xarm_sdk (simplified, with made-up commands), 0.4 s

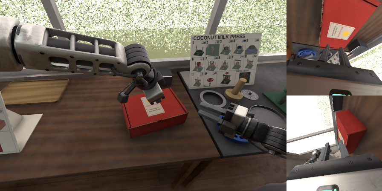R 353 -324 142, 84 51 -15, -13 -8 -99, 30. L 430 -163 183, 28 -40 -88, 96 11 25, 30. Base. Head -16 44. Camera 119 -23 510, 69 -20 -69, -28 -96 0
right.set_servo_cartesian([352.6, -323.6, 142.3, -98.7, 0.1, -58.7])
right.set_gripper_position(228)
left.set_servo_cartesian([429.6, -162.6, 183.4, 163.9, 24.4, 89.7])
left.set_gripper_position(230)
base.move(0.0, 0.0, 0.0)
head.move(-16.3, 43.9)

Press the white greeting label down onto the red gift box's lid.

right.set_servo_cartesian([352.7, -323.7, 142.2, -98.7, 0.1, -58.8])
left.set_servo_cartesian([425.6, -158.7, 217.9, 164.1, 24.3, 89.8])
